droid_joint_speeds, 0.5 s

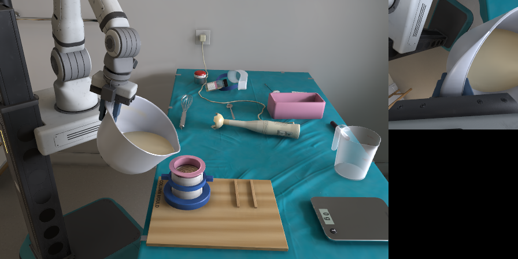R joints 92 10 123 -12 59 58, 6 -354 245, -17 22 -96, 59 -76 -28, 24. Torso joints 490. Base. Camera -373 -1160 701, 57 66 -49, 76 -65 2

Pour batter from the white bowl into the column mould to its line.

[0.06, -0.08, 0.10, 0.07, -0.12, -0.11, 1.00, 0.000, 0.000, 0.000, 0.000]
